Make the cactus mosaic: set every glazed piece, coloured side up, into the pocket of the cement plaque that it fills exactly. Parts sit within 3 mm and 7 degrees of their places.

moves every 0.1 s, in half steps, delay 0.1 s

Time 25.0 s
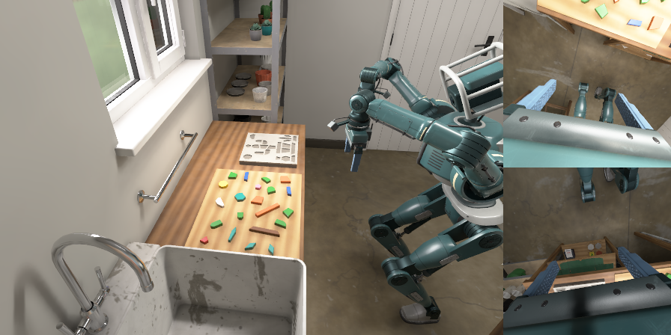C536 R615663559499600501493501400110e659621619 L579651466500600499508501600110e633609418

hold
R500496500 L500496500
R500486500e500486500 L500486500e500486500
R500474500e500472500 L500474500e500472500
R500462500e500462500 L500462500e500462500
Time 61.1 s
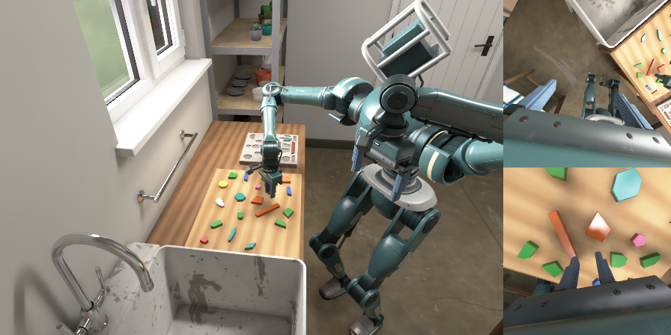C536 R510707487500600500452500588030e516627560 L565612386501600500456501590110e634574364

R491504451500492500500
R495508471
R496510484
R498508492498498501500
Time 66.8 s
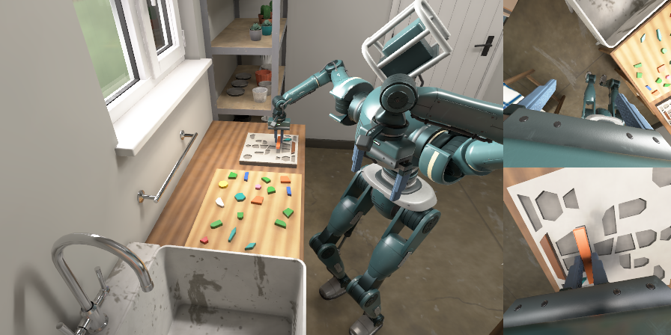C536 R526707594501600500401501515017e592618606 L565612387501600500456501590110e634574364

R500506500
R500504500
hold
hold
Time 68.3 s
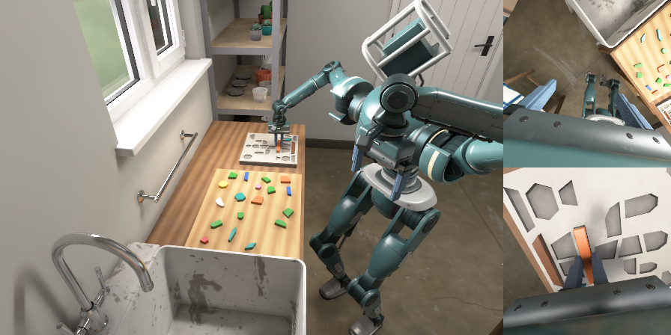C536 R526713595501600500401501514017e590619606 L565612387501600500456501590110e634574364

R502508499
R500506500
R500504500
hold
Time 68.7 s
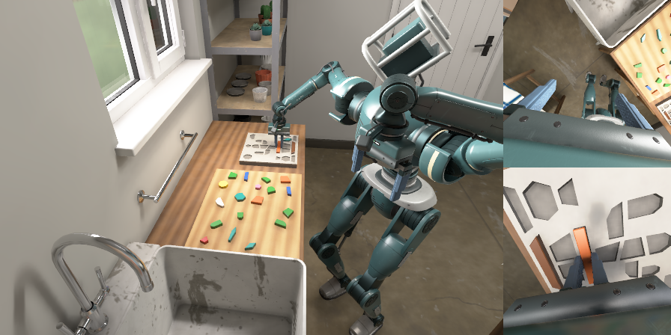C536 R526715595501600500401501513017e589620606 L565612386501600500456501590110e634574364

hold
R500504500500500500521
hold
R500502500
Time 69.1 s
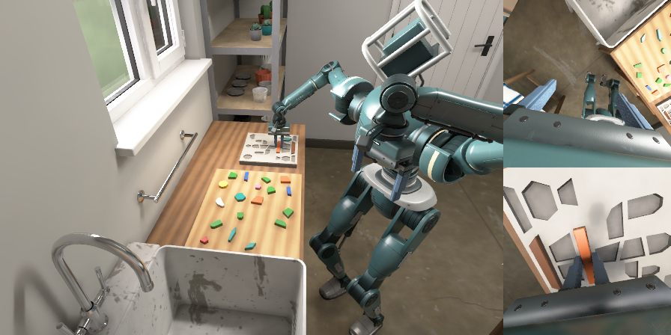C536 R526715594500600500401500513024e589620606 L565612386501600500456501590110e634574364

hold
hold
hold
R500494500
R500482500
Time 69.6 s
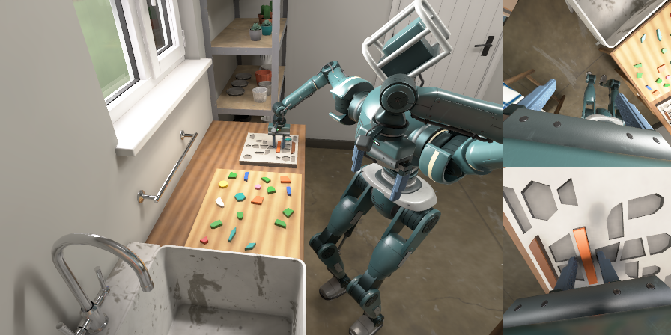C536 R526715594500600500401500513038e589620606 L565612386501600500456501590110e634574364

R500470496
R497462486e515496499
R494466470500498500500e506502499
R492482448500494500500
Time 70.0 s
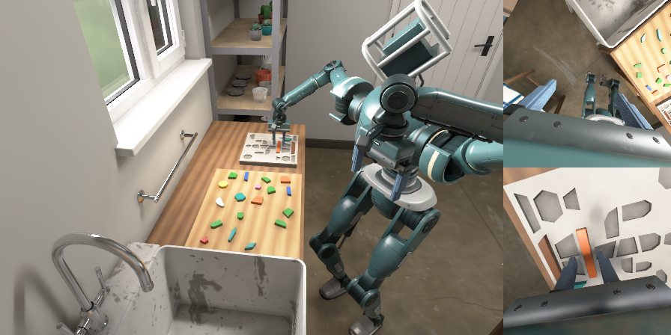C536 R526709593500600500401500514038e591619606 L565612386501600500456501590110e634574364

R489494428500492500500
R484500410500492500500
R483500399500492500500
R483500390498490501500e431514496
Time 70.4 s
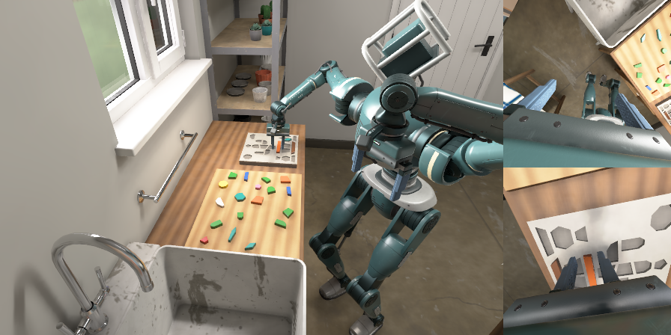C536 R523707575500600501400500508038e585619606 L565612387501600500456501590110e634575364

R483502388498490501500e420516491
R482502386500490500500e406512482
R483500388499490498500e400512474
R483500388499490498500
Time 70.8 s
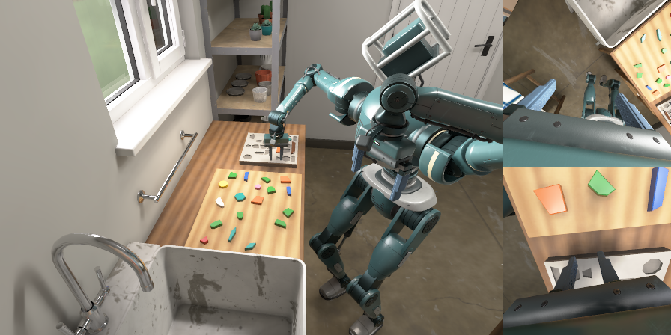C536 R519707551500600501400500500038e568621604 L565612387501600500456501590110e634574364

R483500388500490500500
R483500388498490501500
R483500393498490501500
R484502405500492500500e413504432
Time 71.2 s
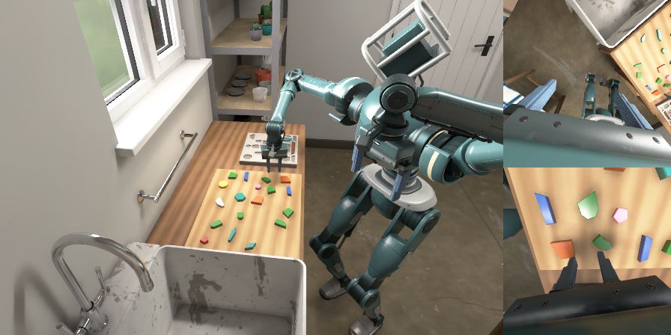C536 R516707527500600500400500492038e544624594 L565612386501600500456501590110e634574364

R488502421500492500500
R490504438498494501500
R495508458
R497510475498498501500
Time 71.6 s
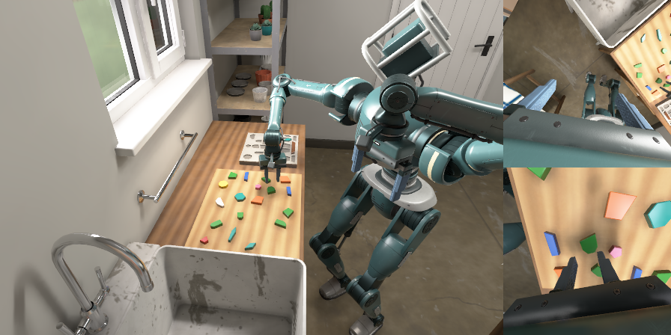C536 R513707511500600500401500488038e529625580 L565612386501600500456501590110e634574364

R498510487500498500500
R497506495
R499504498
hold
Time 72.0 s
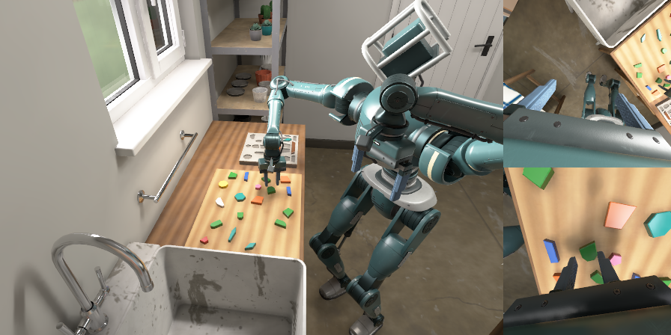C536 R513709508500600500401500487038e526626577 L565612386501600500456501590110e634574364

hold
hold
R500506500500498500510
R497514499
R496522500
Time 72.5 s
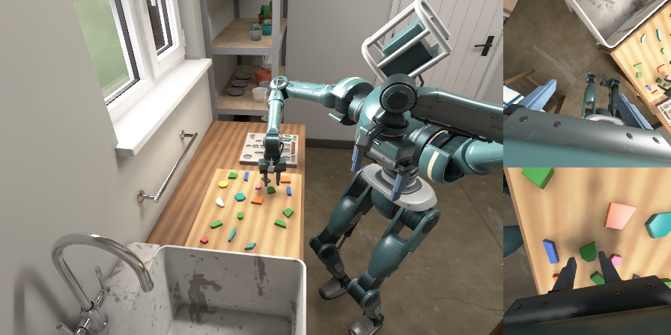C536 R513710508500600500401500486041e526626576 L565612386501600500456501590110e634574364

R496526500500498500500
R497524499
R500522500
R500516500
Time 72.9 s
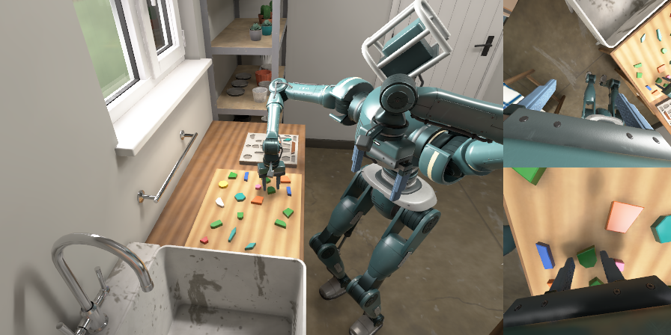C536 R512715508500600500401500485048e525628575 L565612386501600500456501590110e634574364

R500508500
R500504500
hold
hold
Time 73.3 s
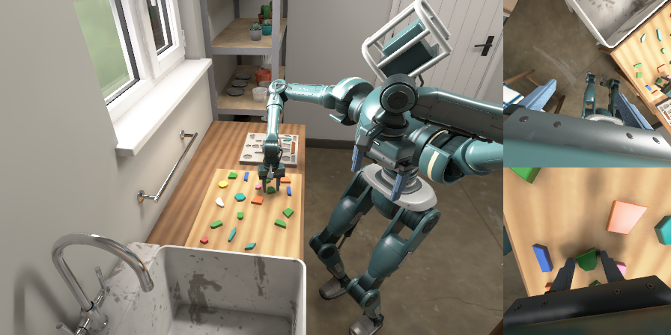C536 R512717508500600500401500485048e524629574 L565612386501600500456501590110e634574364

hold
R500500500500500500460
R500500500500500500460
R500500500500500500460
R500500500500500500465
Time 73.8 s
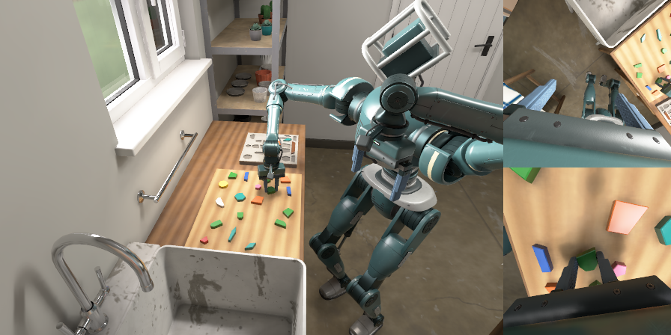C536 R512717508500600500401500485035e524629574 L565612386501600500456501590110e634574364

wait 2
R500492500
R500482500
R500470504
R498460510500496500500
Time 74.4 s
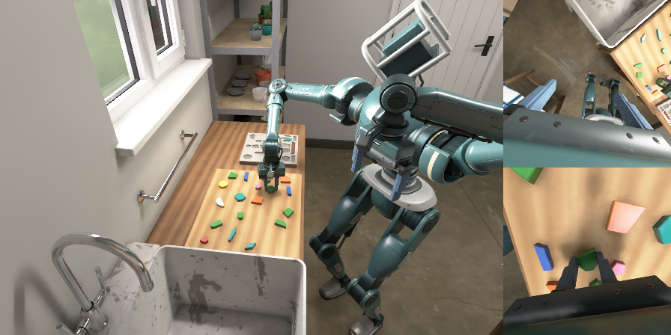C536 R512715508500600500401500485034e525628575 L565612386501600500456501590110e634574364

R496456524500490500500
R494462541500484500500
R488472557499476498500
R486488571500470500500
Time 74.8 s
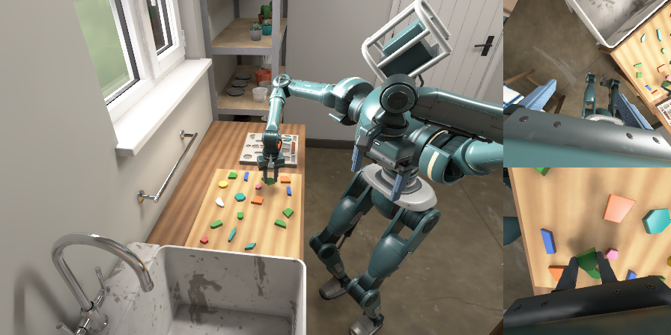C536 R511707513500600500402500478034e530625581 L565612386501600500456501590110e634574364

R484498581500468500500
R485502588500466500500
R484500590500464500500
R485500588500464500500
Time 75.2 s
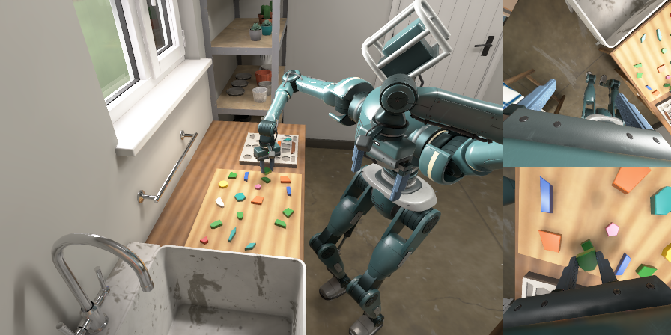C536 R508705531500600500410500455034e542623592 L565612386501600500456500590110e634574364

R484500588502462499500
R483500591502462499500
R484500590500464500500
R484500590500462500500e547502519 Le502500499
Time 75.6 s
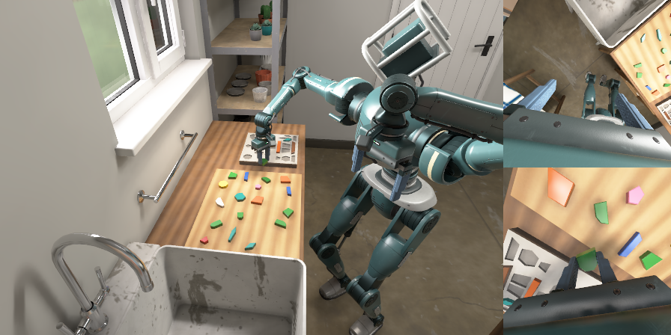C536 R504705550501600500426500433034e554622599 L565612386501600500456500590110e634574364

R484500590500462500500
R484500588500464500500
R484500590500464500500
R486498589501462502500
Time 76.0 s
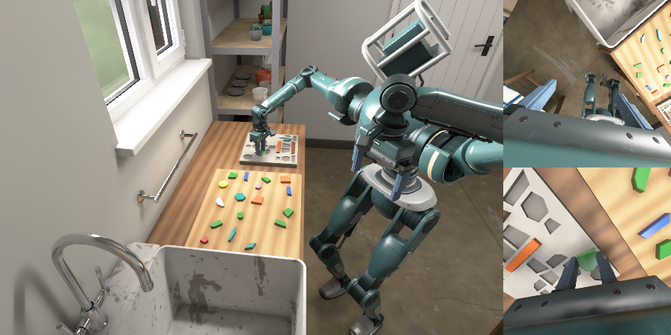C536 R501705570501600499447500415034e563622602 L565612386501600500456500590110e634574364

R485498588501464502500
R486500580502466499500e509506500
R487502569502470499500
R490502556500476500500
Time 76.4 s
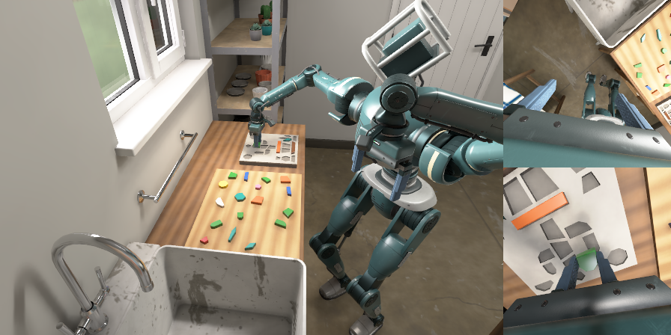C536 R498705586500600499468500405034e566622603 L565612387501600500456501590110e634574364

R494504541500482500500
R495506527500488500500
R496508515503494501500
R497508508
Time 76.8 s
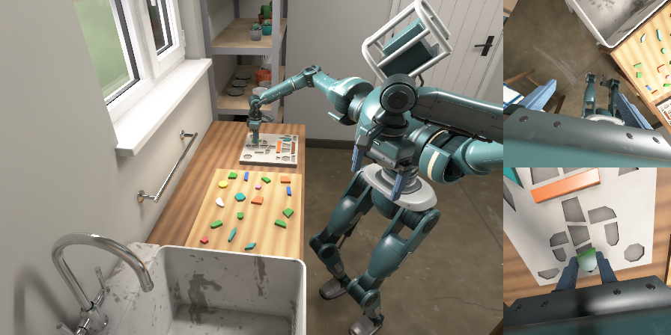C536 R496706598500600499485500401034e565623603 L565612387501600500456501590110e634574364

R499508503500498500500
R500506500
R500504500
R500502500
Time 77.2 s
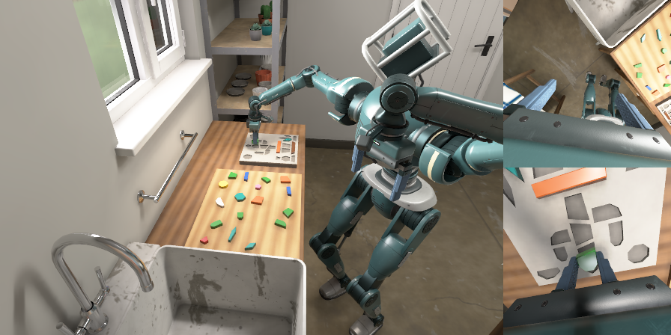C536 R496708599500600500486500401034e565623603 L565612386501600500456501590110e634574364

hold
hold
R500500500
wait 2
R500506500
R502512499
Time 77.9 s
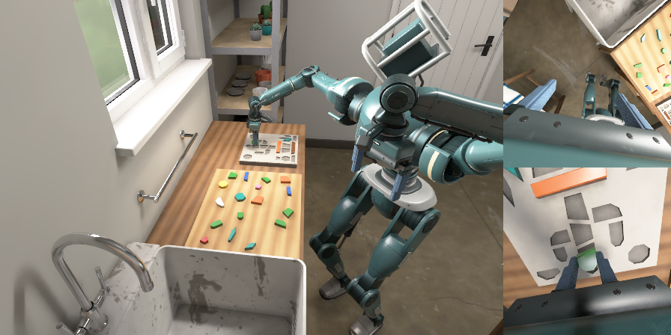C536 R496708599500600500486500401034e564623603 L565612386501600500456501590110e634574364

R502516499
R501516502
R501514502
R502512499
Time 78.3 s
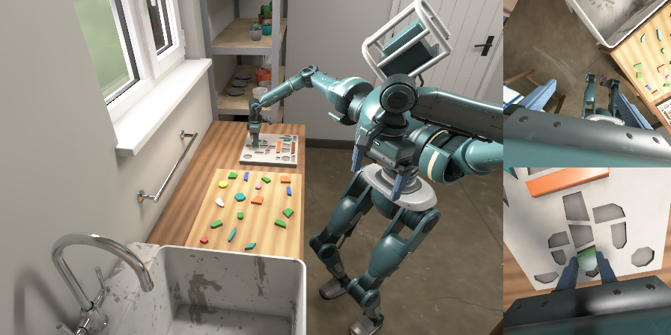C536 R496712599500600500486500401034e563623602 L565612386501600500456501590110e634574364

R502510499
R500508500
R500508500
R500508500
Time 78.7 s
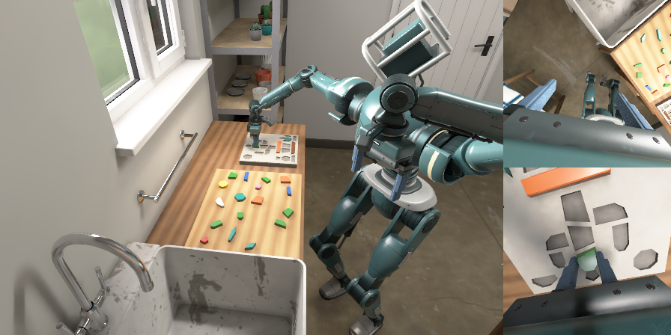C536 R496714599500600500486500401034e562623602 L565612386501600500456501590110e634574364

hold
R498502501
hold
R500502500
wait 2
R500502500500500500510
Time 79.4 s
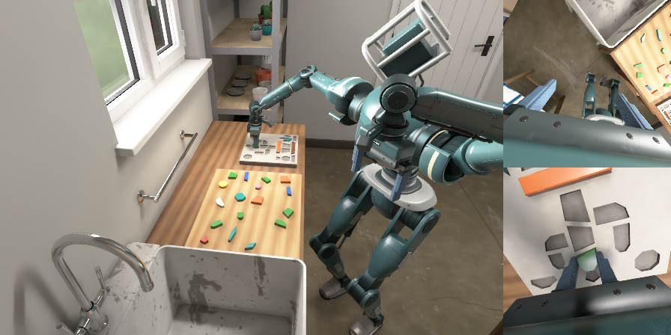C536 R496715599500600500486500401034e562623602 L565612386501600500456501590110e634574364

R500502500500500500507
hold
hold
R500494500
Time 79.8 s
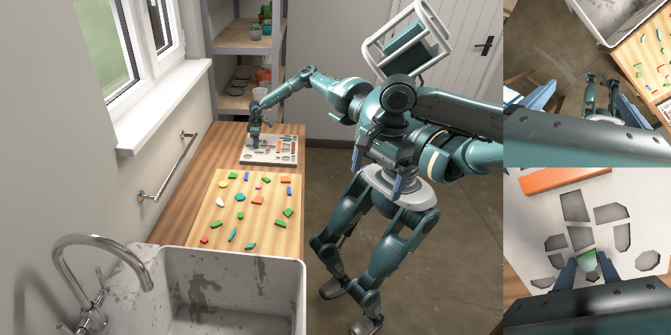C536 R496715599500600500486500401041e562623602 L565612387501600500456501590110e634574364

R500482500
R497470495500502500500
R496460487500504500500
R490466471500508500500
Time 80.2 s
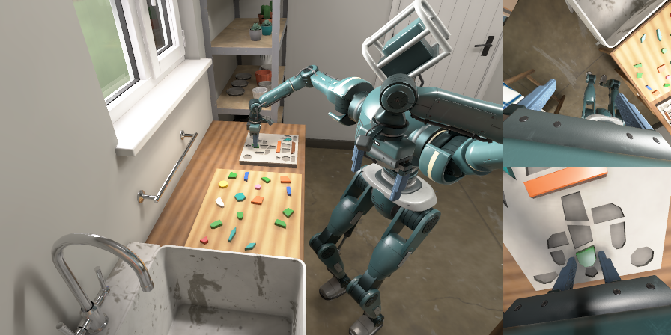C536 R496710598500600500485500401041e563622602 L565612387501600500456501590110e634574364

R482480455500512500500
R473494437500516500500
R470500421500522500500
R466500410500524500500
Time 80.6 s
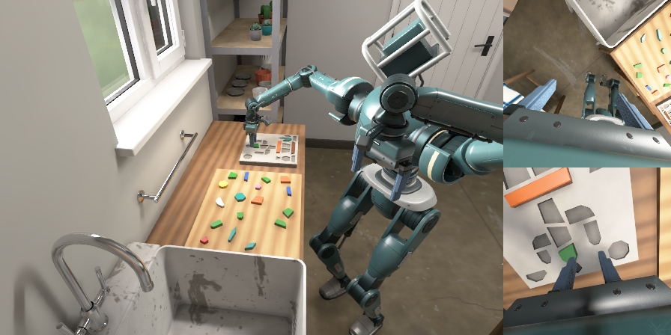C536 R491706587500600500475500403041e561622602 L565612387501600500456501590110e634574364

R463500402500526500500
R463502402500528500500
R462502401500528500500
R460500401500526500500
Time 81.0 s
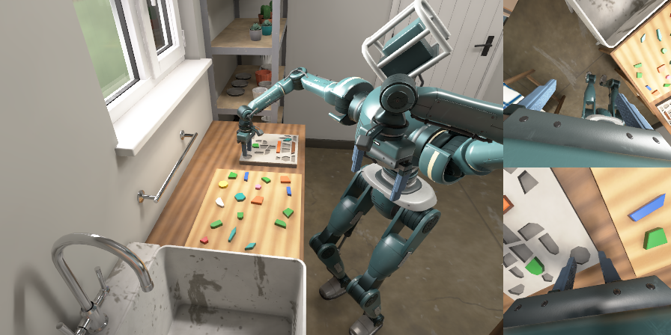C536 R484707566500600501456501410041e549623596 L565612386501600500456501590110e634574364

R461500403498526501500e434498452 Le500500500
R463500402498528501500
R460498401500528500500
R463502402500526500500
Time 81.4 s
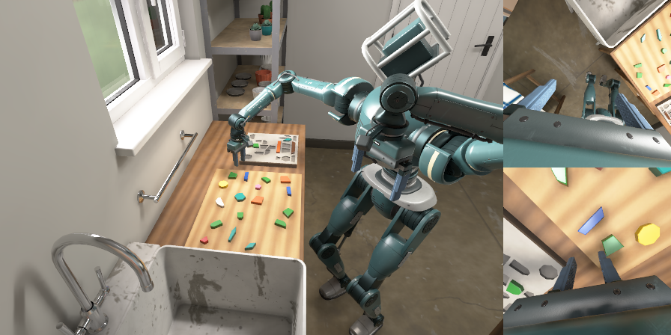C536 R476706547500600500441500419041e534623586 L565612387501600500456501590110e634574364

R462500401500528500500
R463500402500528500500
R463500402498526501500
R463502402498526501500
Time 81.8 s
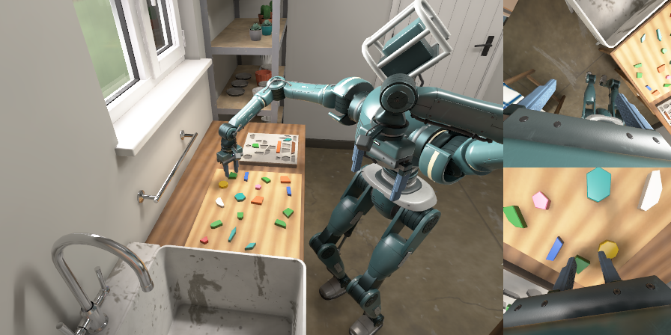C536 R467706523501600500424501435041e521624570 L565612386501600500456501590110e634574364

R462500401501528502500
R463500407501526502500e466502410
R467500416500522500500
R473502431500518500500
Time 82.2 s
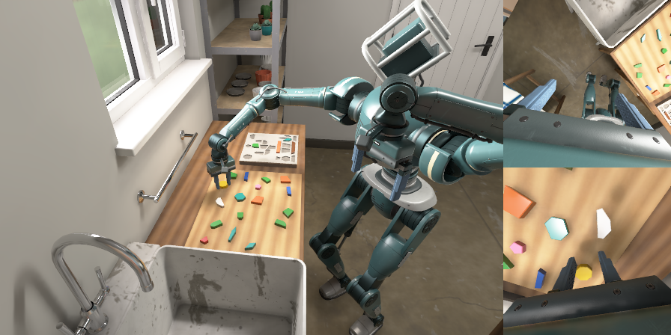C536 R459706502500600500413501451041e513626551 L565612386501600500456501590110e634574364

R480508445500514500500
R485510465499510503500
R491512478499506503500
R495512489
